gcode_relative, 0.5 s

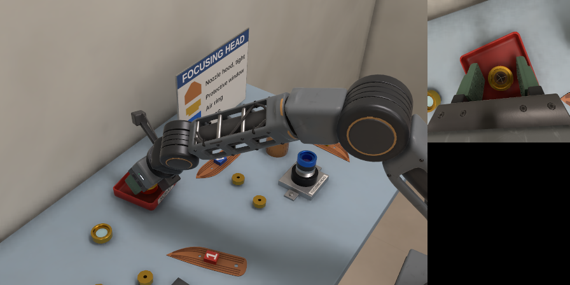R 696 93 33, 60 -9 -80, -16 -99 -1, 52. Camera 171 650 753, 41 -65 -64, -84 -54 0

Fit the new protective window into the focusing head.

G91 G1 X-13.6 Y40.8 Z30.2 A0.0 B0.7 C3.7 S64.0
